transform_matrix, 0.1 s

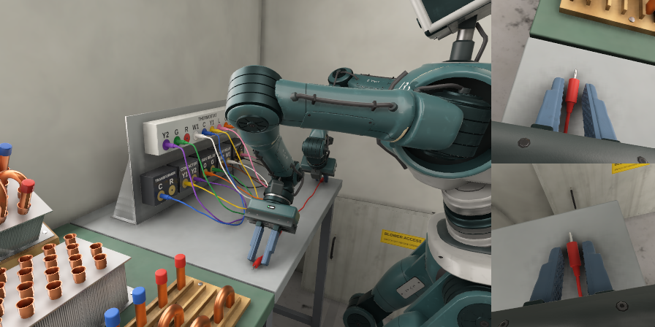R 348 -281 866, 0 -71 -70, -100 0 0, 22. L 346 283 866, 0 71 -70, 100 0 0, 21. Base. Camera 118 815 1253, 42 -86 -30, -89 -45 2
right matrix: -0.001 -1.000 -0.004 0.348 -0.705 0.004 -0.710 -0.281 0.710 0.002 -0.705 0.866; gripper: 0.022
left matrix: 0.002 1.000 -0.002 0.346 0.699 0.000 0.715 0.283 0.715 -0.003 -0.699 0.866; gripper: 0.021
base: 0.000 0.000 0.000

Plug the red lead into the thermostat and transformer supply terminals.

right matrix: 0.005 -1.000 -0.010 0.348 -0.706 0.004 -0.708 -0.281 0.708 0.011 -0.706 0.864; gripper: 0.000
left matrix: 0.003 1.000 -0.003 0.346 0.705 0.000 0.709 0.283 0.709 -0.004 -0.705 0.864; gripper: 0.000
